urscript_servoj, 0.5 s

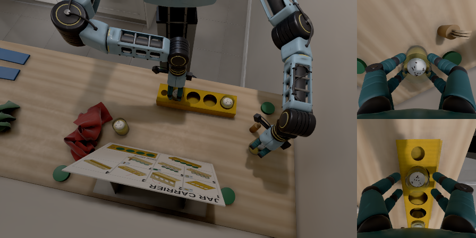R joints 79 21 -99 106 -104 81 98, 379 -7 950, 0 0 -100, -98 18 0, 58, tips 18 -37 131, 19 37 131, -19 37 131, -19 -37 131. L joints 67 30 -61 49 64 -88 -37, 610 304 950, 0 0 -100, -63 78 0, 38, tips 19 27 130, 19 -27 131, -19 -26 131, -19 27 131. Torso joints 792. Base. Camera 800 -33 1648, -39 4 -92, 1 100 4
servoj([1.3841, 0.3578, -1.7245, 1.8458, -1.8066, 1.4078, 1.7034]) # right
rq_move(124) # right
set_thumb([0.018, -0.037, 0.131]) # right
set_index([0.019, 0.037, 0.131]) # right
set_middle([-0.019, 0.037, 0.131]) # right
set_ring([-0.019, -0.037, 0.131]) # right
servoj([1.1638, 0.5212, -1.0721, 0.8473, 1.1193, -1.5392, -0.6432]) # left
rq_move(169) # left
set_thumb([0.019, 0.027, 0.130]) # left
set_index([0.019, -0.027, 0.131]) # left
set_middle([-0.019, -0.026, 0.131]) # left
set_ring([-0.019, 0.027, 0.131]) # left
set_torso([0.792])
set_base([0.000, 0.000, 0.0000])

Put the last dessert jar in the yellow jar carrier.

servoj([1.4565, 0.6090, -1.6598, 1.8577, -1.7083, 1.4492, 1.4436]) # right
rq_move(125) # right
set_thumb([0.019, -0.036, 0.131]) # right
set_ring([-0.019, -0.038, 0.131]) # right
servoj([1.1493, 0.6895, -1.0013, 1.3480, 1.1846, -1.7649, -0.1920]) # left
rq_move(205) # left
set_thumb([0.019, 0.009, 0.124]) # left
set_index([0.019, 0.003, 0.119]) # left
set_middle([-0.019, 0.003, 0.119]) # left
set_ring([-0.019, -0.003, 0.119]) # left
set_base([0.000, 0.000, 0.0004])
